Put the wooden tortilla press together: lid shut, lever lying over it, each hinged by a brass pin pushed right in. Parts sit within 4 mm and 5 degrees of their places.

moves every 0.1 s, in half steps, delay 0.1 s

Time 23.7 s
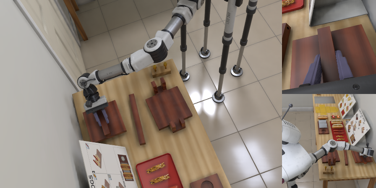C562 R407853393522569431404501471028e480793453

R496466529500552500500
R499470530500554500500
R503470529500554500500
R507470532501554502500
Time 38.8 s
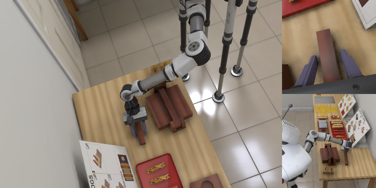C562 R451865380514580442402501478033e523788442

R500500500500500500467
hold
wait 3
R500490500
R500478500
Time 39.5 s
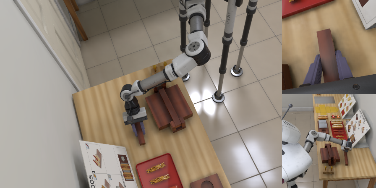C562 R451865380514580442402501478028e523788442

R502454503
R504432509
R510408518
R513398525
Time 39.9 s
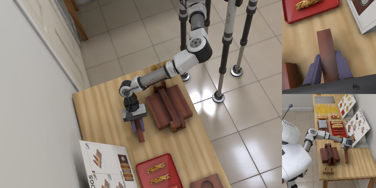C562 R452853382514580442402501478028e526780443

R517398532
R518408534
R516432528e527470511
R508458519e518498502
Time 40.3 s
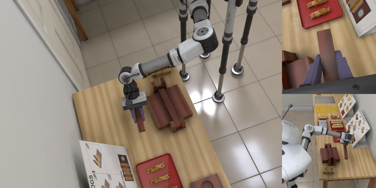C562 R455834388513580442402500478028e532770446

R505482507e511510498
R501494502
hold
hold
B500501500
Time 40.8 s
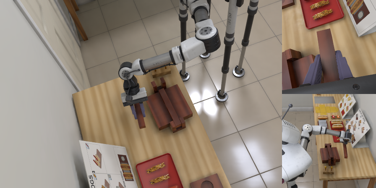C562 R456832389514580442402501478028e534771446

B499504500
B498508500
B497513500
B497518500
B496522500
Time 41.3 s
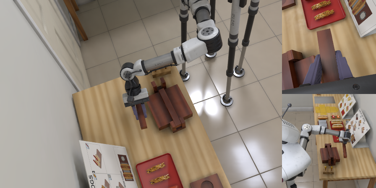C562 R459832388514580442402501478028e538771444

B496526500
B495530500
B494534499
B493537499
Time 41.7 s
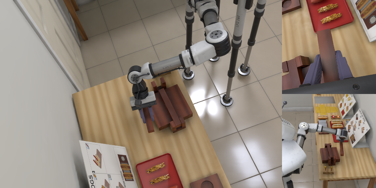C562 R468832382514580442402501478028e548771438

B493539500
B492542500
B492544500
B492546499
